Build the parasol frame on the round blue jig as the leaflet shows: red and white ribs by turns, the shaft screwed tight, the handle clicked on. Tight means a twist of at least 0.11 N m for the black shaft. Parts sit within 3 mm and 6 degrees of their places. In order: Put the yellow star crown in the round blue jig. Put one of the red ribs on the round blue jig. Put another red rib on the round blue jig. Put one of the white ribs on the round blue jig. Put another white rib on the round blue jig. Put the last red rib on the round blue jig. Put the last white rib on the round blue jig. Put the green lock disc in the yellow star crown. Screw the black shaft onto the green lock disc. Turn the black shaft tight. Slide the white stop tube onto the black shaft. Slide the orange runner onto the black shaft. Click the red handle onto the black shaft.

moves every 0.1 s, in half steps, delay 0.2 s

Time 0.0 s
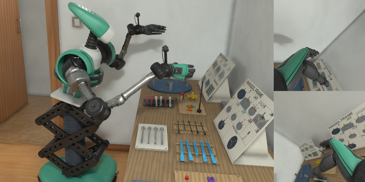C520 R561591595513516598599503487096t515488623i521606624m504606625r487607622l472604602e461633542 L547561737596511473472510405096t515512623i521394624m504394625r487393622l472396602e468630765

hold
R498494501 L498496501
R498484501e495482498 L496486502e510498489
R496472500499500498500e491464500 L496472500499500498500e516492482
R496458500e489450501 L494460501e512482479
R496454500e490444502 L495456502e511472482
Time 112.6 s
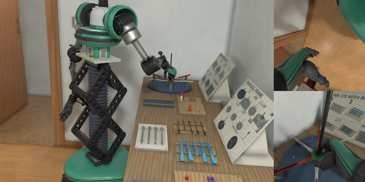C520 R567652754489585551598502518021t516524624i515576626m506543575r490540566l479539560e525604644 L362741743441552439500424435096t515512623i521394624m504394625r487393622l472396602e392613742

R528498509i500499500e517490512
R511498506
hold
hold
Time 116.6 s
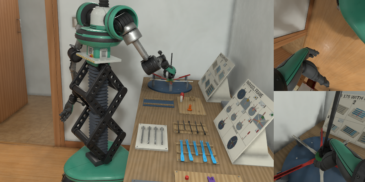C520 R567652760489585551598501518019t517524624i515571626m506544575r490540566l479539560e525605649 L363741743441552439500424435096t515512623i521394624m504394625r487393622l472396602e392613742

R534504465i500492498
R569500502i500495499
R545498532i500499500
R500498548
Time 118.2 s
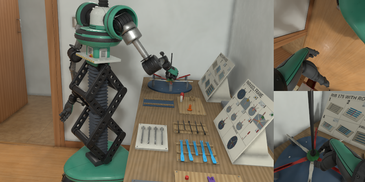C520 R572652752490585551598501518019t516523624i515571626m506543574r490540566l479539560e527603641 L363741743441552439500424435096t515512623i521394624m504394625r487393622l472396602e392613743

R486500557i500501500
R487500554
R456504538t513501502
R426508516t521502503
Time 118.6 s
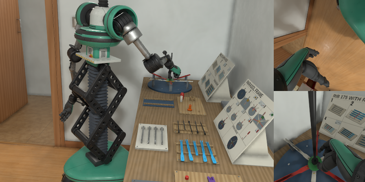C520 R575651759490586550598501518020t500522622i515570625m506543574r490540566l479539560e529602649 L363741743441552439500424435096t515512623i521394624m504394625r487393622l472396602e392613742

R451508494t522502502
R495500465t504501500
R506498447t498500500
R503500439t495500500e504488446
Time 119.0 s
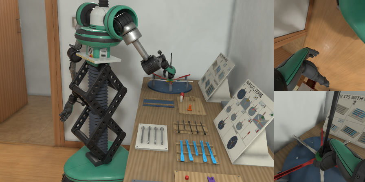C520 R566652761490586551598501518019t520524625i515571625m506544574r490540566l479539560e526605649 L363741743441552438500424435096t515512623i521394624m504394625r487393622l472396602e391613742

R516504464i499492499e510488473
R528498509i500494499
R522500534i500498500
R507500534
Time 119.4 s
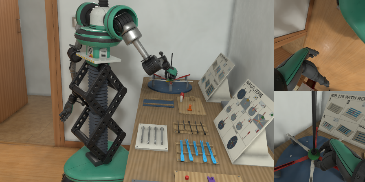C520 R569652753490585551598501518019t515524625i515571625m506543574r490540566l479539560e527603641 L363741743441552439500424435096t515512623i521394624m504394625r487393622l472396602e392613742

R498500519i500501500
hold
hold
hold
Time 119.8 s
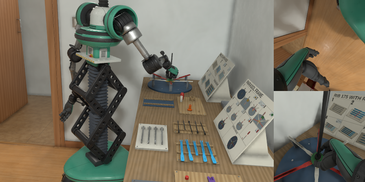C520 R571652758490586551598501518018t515523625i515570625m506543574r490540566l479539560e528603647 L363741743441552439500424435096t515512623i521394624m504394625r487393622l472396602e392613742

R498500501500502500500t500503500i500498500
R498500501500504500500t500505500i500496500
R498500501500504500500t500505500
R497500499500504500500t500505500i500496500
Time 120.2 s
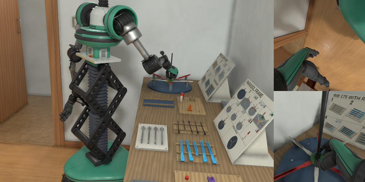C520 R570652758490586551599501517017t515525625i515570625m506543574r490540566l479539560e527603647 L363741743441552439500424435096t515512623i521394624m504394625r487393622l472396602e392613742

R499500498500506500500t500505500i500496500
R500500500500510500500t500504500i500496500
R500500500500516500500t500505498i500495498
R497500499500522500500t502518493i503482494m500500498r500500498l500500498
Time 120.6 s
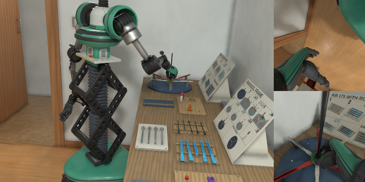C520 R570652758492585551599501513010t515530625i516566626m506543574r490540566l479539560e526604647 L363741743441552439500424435096t515512623i521394624m504394625r487393622l472396602e392613742

R496500500500524500500t504531487i505472488m500500497r500500497l500500497
R496498502499526498500t504533485i505469486m500500497
R497498499499528498500m500500497r500500497l501500497
R497498499500528500500t506532486i506469486m500500497r500500497
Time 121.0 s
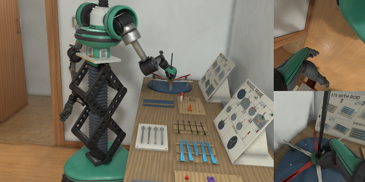C520 R570652758500585552600501498007t514532624i515564625m507544572r490540564l479539558e523607650 L363741743441552439500424435096t515512623i521394624m504394625r487393622l472396602e392613742

R499498498500522500500i505468485m500500497l501501498
R499500498500514500500t508531486m500500497r500500497l500500498
R499500498497510499500
R499500498497510499500m500500497r500501497l500500498e501498511
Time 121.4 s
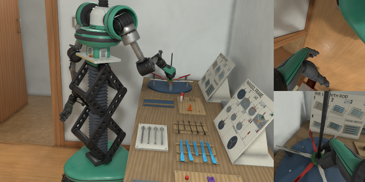C520 R570652758509585551598501480006t511533623i516564625m507544568r490540561l479540555e519609655 L362741743441552439500424435096t515512623i521394624m504394625r487393622l472396602e392613742

R500500500500500500500
Rt510531486i505468485m500500497r500501498l500501498
hold
hold
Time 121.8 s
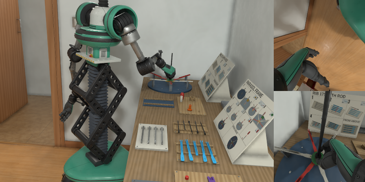C520 R570652758510586551598501478006t511533623i516564625m507544565r490541558l479540553e519609657 L362741743441552439500424435096t515512623i521394624m504394625r487393622l472396602e392613742

Rt511531486m500501499r499501499l500501499
Rt510528488i504471487
Rt505513496i502486496r500501500
Rt499500500i499500500m500499501r501499501l500499501
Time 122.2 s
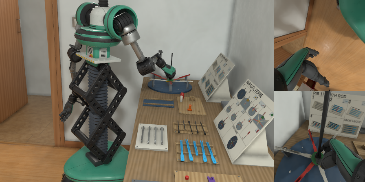C520 R570652758510586551598502478006t512533623i516565625m507544563r490542557l478541551e519609656 L363741743441552439500424435096t515512623i521394624m504394625r487393622l472396602e392613742

Rt499499500i498501500
Rt500498500i499501500
Rt500498500i499502500
Rt501497500i500503500
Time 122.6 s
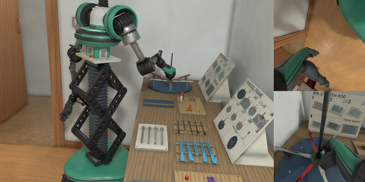C520 R570652758510586551598501478009t511531624i516567626m507544564r491541557l478540552e519609656 L363741743441552439500424435096t515512623i521394624m504394625r487393622l472396602e392613742

Rt502493500i499505499m500500504r500499502l500500503
Rt503494501i499503500m500500506r499499506l501499503
R500498500i499500500m500500506
Rm500500506l501499504
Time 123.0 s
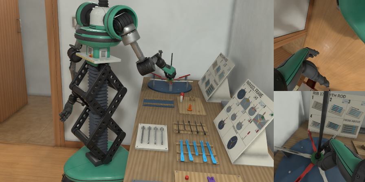C520 R570652758510586551598501478016t512526624i516571625m507543566r491540559l478540553e519609656 L363741743441552439500424435096t515512623i521394624m504394625r487393622l472396602e392613742

R496492482t501500500r500500502
R491480460r500500502l500500503
R490472445m500500502r500500502
R492466444500502500500l500500502
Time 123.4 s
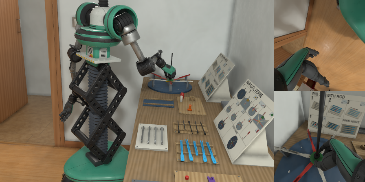C520 R569651756510586551598501478018t514524624i515570625m507543573r490540564l479539558e519609655 L363741743441552439500424435096t515512623i521394624m504394625r487393622l472396602e392613742

R500462432498508501500
R506462412496514502500
R514468390496518502500
R518476380496524502500
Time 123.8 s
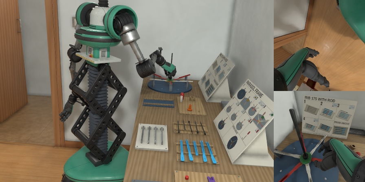C520 R568643742512586550597501474018t514524624i515570625m507543574r490540566l479539560e518609643 L362741743441552439500424435096t515512623i521394624m504394625r487393622l472396602e392613742

R520486376495528502500
R520494376495528502500e491470423
R520502376495530502500e491464423
R522508375493530503500e488462426
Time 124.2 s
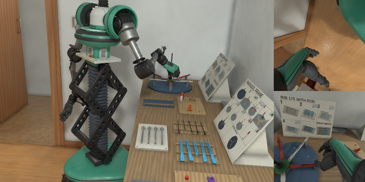C520 R572639716519587545591502458018t514524624i515570625m507543574r490540566l479539560e516605626 L363741743441552439500424435096t515512623i521394624m504394625r487393622l472396602e392613742

R522518375493530503500e484460432
R521526378495528502500
R522538393496524502500
R518550415496518502500
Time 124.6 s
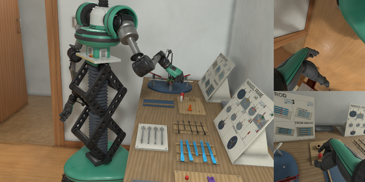C520 R576641690526589537580502440018t514524624i515570625m507543574r490540566l479539560e513597610 L362741743441552439500424435096t515512623i521394624m504394625r487393622l472396602e392613742

R510552445496512502500
R505546473
R502530490498504501500e498506505
R499512498e503502503
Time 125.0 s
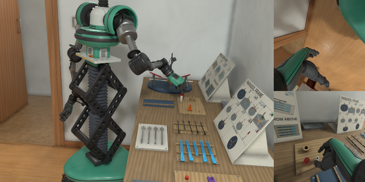C520 R579652674528590532572502431018t514524624i515570625m507543574r490540566l479539560e508592602 L363741743441552439500424435096t515512623i521394624m504394625r487393622l472396602e392613742

R500502500
hold
hold
hold
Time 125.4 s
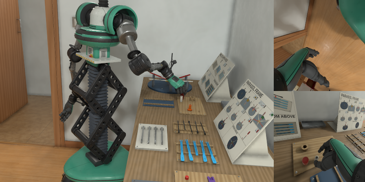C520 R579654673528591531571502430018t514524624i515570625m507543574r490540566l479539560e508593602 L363741743441552439500424435096t515512623i521394624m504394625r487393622l472396602e392613742

R501508502502500499500
R501518502
R500526500
R500530500
R500528500
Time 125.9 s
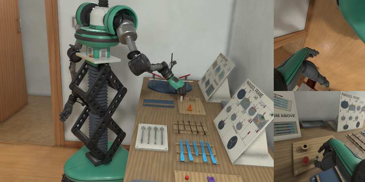C520 R580656674529590532571502430018t514524624i515570625m507543574r490540566l479539560e508594603 L362741743441552439500424435096t515512623i521394624m504394625r487393622l472396602e392613742

R500524500
R500514500
hold
hold
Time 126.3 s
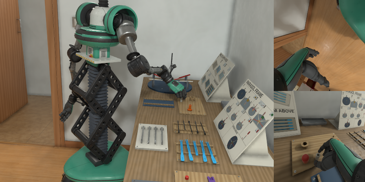C520 R580662674529590532571502430018t514524624i515570625m507543574r490540566l479539560e507596605 L363741743441552439500424435096t515512623i521394624m504394625r487393622l472396602e392613742

R500500500t501502500i500497500
Rt501505500i500495500
Ri500495500
Rt500504500i500494500
Rt500504500i501494500
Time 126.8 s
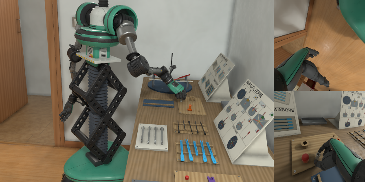C520 R580663674529590532571502430013t515527624i515567626m507543574r490540566l479539560e506596605 L362741743441552439500424435096t515512623i521394624m504394625r487393622l472396602e392613742

R500500500i501494500
Rt500504500i501494500
R500494500t499504500i500494500
R500470504500498500500t500503499i500496498
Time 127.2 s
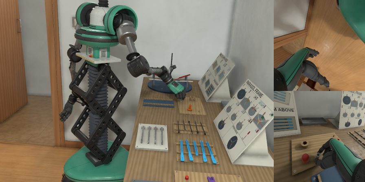C520 R580663674529590532571502430006t515531624i516560626m507543574r490540566l479539560e506596605 L363741743441552439500424435096t515512623i521394624m504394625r487393622l472396602e392613742

R501444511500492500500t501509497i502490496m500500498r500501498l500501498e516474482
R498416525500482500500t502516495i503485494m500500497r500500497l501500497e528460474
R496396539500472500500t502517494i503485494m500500497r500500497l501501497e534452473
R495390553500462500500t501517494i502484494m500500497r500500497l501501497e539450480
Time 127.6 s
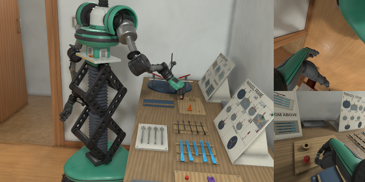C520 R580655675528590533574502433004t515532624i516558625m507543573r490540565l478539559e508594603 L362741743441552439500424435096t515512623i521394624m504394625r487393622l472396602e392613742

R494392564500456500500m500500497r500500497e543450487
R495396575500452500500t501516495m500500497r500500497l500500498e546458499
R494402584500448500500m500500497r500501497l500500498e546468510
R494410593500444500500e546484523
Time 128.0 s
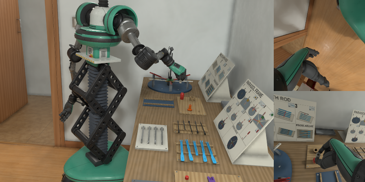C520 R578632688518590539590501457002t515533624i516558625m507543569r490540561l479540555e516584599 L362741743441552439500424435096t515512623i521394624m504394625r487393622l472396602e392613742

R492418598500444500500m500500497r500501497l500501498e546498538
R491424605502444499500
R491430610503444501500m500500497r500501498l500501498
R492438613501446502500
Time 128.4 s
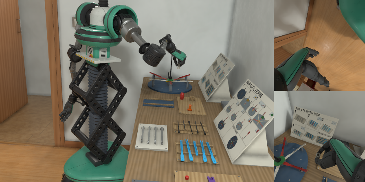C520 R575613707502591542600500495003t515533624i516557625m507543566r490541558l478541553e526580604 L362741743441552439500424435096t515512623i521394624m504394625r487393622l472396602e392613742

R492444618502448499500
R490452623502450499500m500501499r499501499
R488460622502456499500
R488470613502464499500
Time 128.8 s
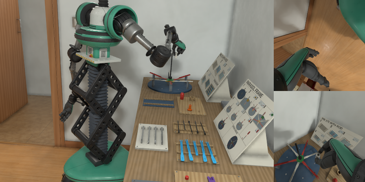C520 R573600731486591540594500534003t515533624i516557625m507544564r490542556l478542551e536585622 L363741743441552439500424435096t515512623i521394624m504394625r487393622l472396602e392613743

R490480599502474499500
R493496571502484499500
R495508546500490500500
R497510523
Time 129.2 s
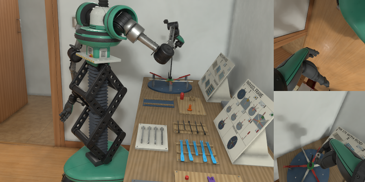C520 R571594753477591535583500556003t515533624i516557625m507544563r490542556l478542551e543586644 L363741743441552439500424435096t515512623i521394624m504394625r487393622l472396602e392613743

hold
hold
hold
R502500504504500500500
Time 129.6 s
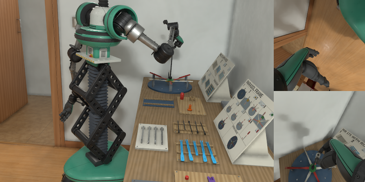C520 R570596757476591534581500558003t515533624i516557625m507544563r490542556l478542551e543586650 L363741743441552439500424435096t515512623i521394624m504394625r487393622l472396602e392613742

R504502505507500501500
R503506503
R500508500
R498508501
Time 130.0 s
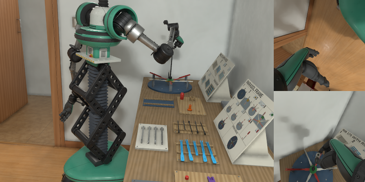C520 R571596758475590537581499558003t515533624i516557625m507544563r490542556l478542551e543587650 L362741743441552439500424435096t515512623i521394624m504394625r487393622l472396602e392613742

R500510500
R500514500
R500518500
R500534500
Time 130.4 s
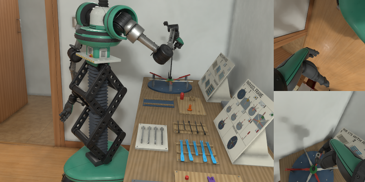C520 R571598758475590537581498558003t515533624i516557625m507544563r490542556l478542551e542588649 L363741743441552439500424435096t515512623i521394624m504394625r487393622l472396602e392613742

R500552500
R500576500
R500596500
R499604498
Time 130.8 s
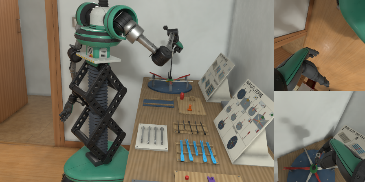C520 R571607758475590537581499558003t515533624i516557625m507544563r490542556l478542551e540590648 L363741743441552439500424435096t515512623i521394624m504394625r487393622l472396602e392613743

R499602498e480522489
R500596500
R500586500
R500566500
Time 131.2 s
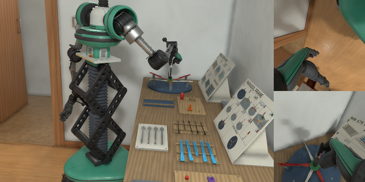C520 R571629758475589537581499558003t515533624i516557625m507544563r490542556l478542551e536596646 L363741743441552439500424435096t515512623i521394624m504394625r487393622l472396602e392613742

R500546500
R500530500
R500520500
R500510500
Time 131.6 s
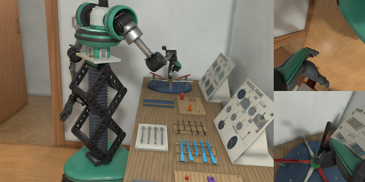C520 R571642759475589537581499558003t515533624i516557625m507544563r490542556l478542551e532599646 L363741743441552439500424435096t515512623i521394624m504394625r487393622l472396602e392613742

hold
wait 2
Rt501510497i502490497
Rt500502500i500498500
Rt500499500i500501500
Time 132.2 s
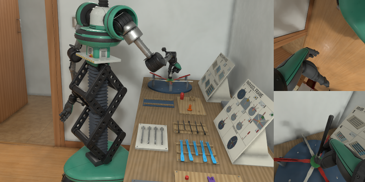C520 R571644759475589537582498558003t515533624i516557625m507544563r490542556l478542551e532600647 L363741743441552439500424435096t515512623i521394624m504394625r487393622l472396602e392613742

Rt500499500
Rt500498499i500502499
Rt500498500i500502500
Rt500495500i499507500m500500502r500499502l500499501
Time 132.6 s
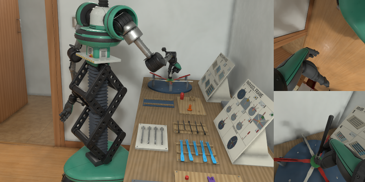C520 R571644759475589537582498558006t515531624i516559626m507544563r490542556l478542551e532600647 L363741743441552439500424435096t515512623i521394624m504394625r487393622l472396602e392613742

Rt500496500m500497504r500499503l501497503
Rt500499500m499499507r500498507l501498505
Rm499500504l501499503
R505498491m500500503r500500504l500500502
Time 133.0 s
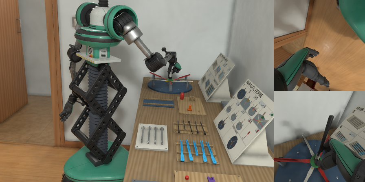C520 R571644759475589537582498558012t515527624i515565625m507544565r490541557l478540552e532600647 L363741743441552439500424435096t515512623i521394624m504394625r487393622l472396602e392613742

R519492474m500500502r500500502l500500502
R528488456m500500502r500500502
R531484446500504500500m500500502r500500502l501500502
R526484433500514500500m500500502r500500502l501500502
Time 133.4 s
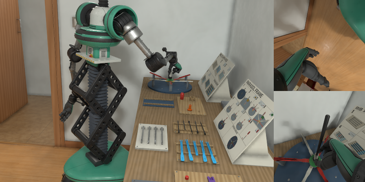C520 R573643756475589537582498558012t515528624i515567626m507542570r490540563l478539556e532599645 L362741743441552439500424435096t515512623i521394624m504394625r487393622l472396602e392613742

R521484407500528500500m500500502
R515488383501540502500l500500501
R511490374499550503500m500501502
R509494375498556501500
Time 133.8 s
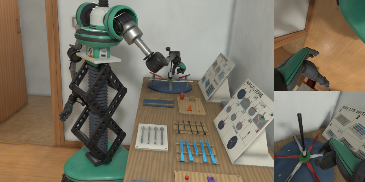C520 R578640741480589540587498549012t515528624i515567626m507542572r490540566l479539559e531597632 L363741743441552439500424435096t515512623i521394624m504394625r487393622l472396602e392613742

R509498379498560501500e455484426
R508500387498562501500e456486439
R507500391498562501500
R508504393498562501500
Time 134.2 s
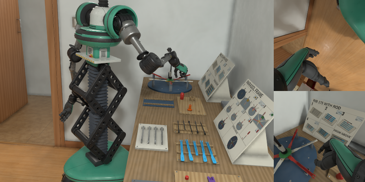C520 R581639715496589545599499511012t515528624i515567626m507543574r490540566l478539559e522593613 L362741743441552439500424435096t515512623i521394624m504394625r487393622l472396602e392613742

R506504394498564501500
R506506394498564501500
R507508396499564503500e461510487
R506512394497564503500e465510492
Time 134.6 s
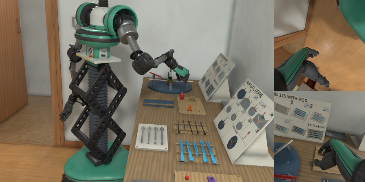C520 R583639692515589542594500466012t515528624i515567626m507543574r490540566l478539559e512593604 L363741743441552439500424435096t515512623i521394624m504394625r487393622l472396602e392613742

R507514389497564503500e465512496
R509518384498562501500e464512499
R509526379498560501500e465512501
R509534384496556502500e470512503
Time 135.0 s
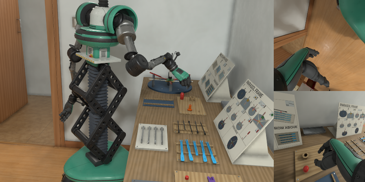C520 R585641669530590531569502428012t515528624i515567626m507543574r490540566l478539559e503594602 L362741743441552439500424435096t515512623i521394624m504394625r487393622l472396602e392613742

R506544398497546503500e477512504
R504548423498534501500
R502550457498522501500
R501540482498512501500
